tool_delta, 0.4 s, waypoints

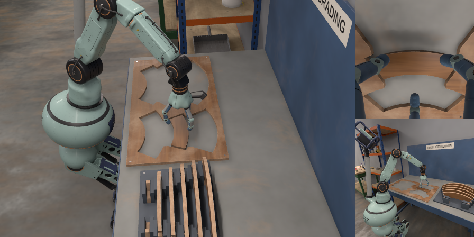R -35 1047 1222, 1 100 0, -46 0 -89, 91, tips 0 -54 146, 46 27 146, -47 27 146. Base. Camera 1115, -3 65 76, 100 5 0

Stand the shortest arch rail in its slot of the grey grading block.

R506498554500500500501t500500500i501500500m500500500
